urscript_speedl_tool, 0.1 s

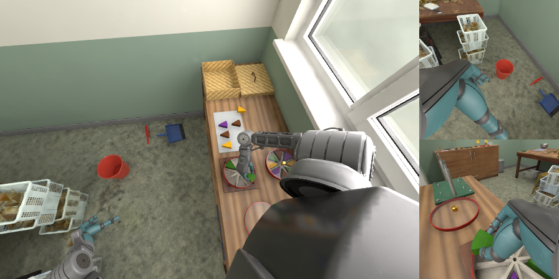R 220 816 168, 47 82 -34, -61 1 -79, 16, tips 15 24 124, 15 68 126, 6 44 66, -10 41 59. L -424 679 -33, 23 81 55, 96 -29 2, 96, tips 15 12 123, 21 -106 124, 4 -106 125, -13 -107 122. Base. Camera 909, 0 90 43, 100 0 0

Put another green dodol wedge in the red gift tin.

speedl(in_tool([-0.043, 0.010, 0.067, 0.00, 0.00, 0.00]), a=5) # right
rq_move(250) # right
set_thumb([0.000, 0.000, 0.000]) # right
set_index([0.000, 0.000, 0.000]) # right
set_middle([0.000, 0.000, 0.000]) # right
set_ring([0.000, 0.000, 0.000]) # right
speedl(in_tool([0.000, 0.000, 0.000, 0.00, 0.00, 0.00]), a=5) # left
rq_move(0) # left
set_thumb([0.000, 0.000, 0.000]) # left
set_index([0.000, 0.000, 0.000]) # left
set_middle([0.000, 0.000, 0.000]) # left
set_ring([0.000, 0.000, 0.000]) # left
set_base([0.000, 0.000, 0.00])
